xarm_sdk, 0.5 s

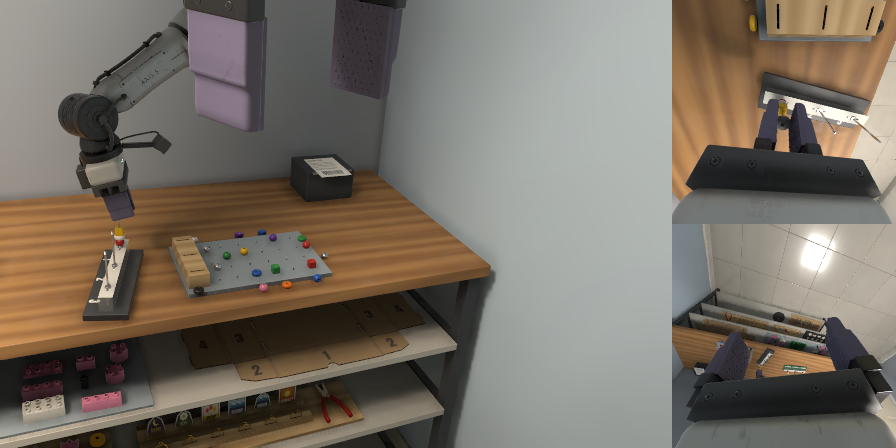R 632 -125 528, 0 0 -100, 0 -100 0, 94. L -56 212 114, 15 19 -97, 79 -61 0, 17. Base. Camera 855 -385 610, -54 73 -43, 78 62 8
right.set_servo_cartesian([632.3, -124.9, 528.0, 180.0, 0.0, 0.0])
right.set_gripper_position(850)
left.set_servo_cartesian([-56.4, 211.6, 113.8, -179.9, -14.1, 52.5])
left.set_gripper_position(153)
base.move(0.0, 0.0, 0.0)

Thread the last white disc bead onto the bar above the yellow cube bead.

left.set_servo_cartesian([-56.3, 211.6, 101.2, -179.9, -14.1, 52.5])
left.set_gripper_position(109)
